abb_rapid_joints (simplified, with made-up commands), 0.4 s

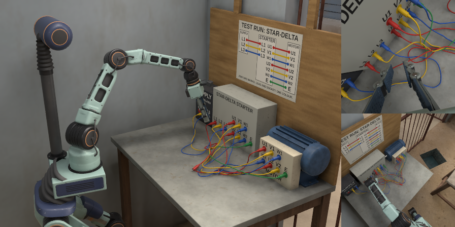R joints -38 34 -36 78 9 56 33, 651 105 143, 31 -14 -94, -45 -89 -1, 29. Torso joints 213. Base. Camera -119 -1635 949, 29 88 -38, 95 -32 -1
MoveAbsJ [-38.2,34.1,-35.7,78.1,9.2,56.4,33.4], v10, fine, tool0;
g_MoveTo 29.4;
Set_torso [213.2];
Set_base [0.0,0.0,0.0];

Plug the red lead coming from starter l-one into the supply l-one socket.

MoveAbsJ [-37.3,34.0,-43.2,78.7,11.1,67.3,55.0], v300, fine, tool0;
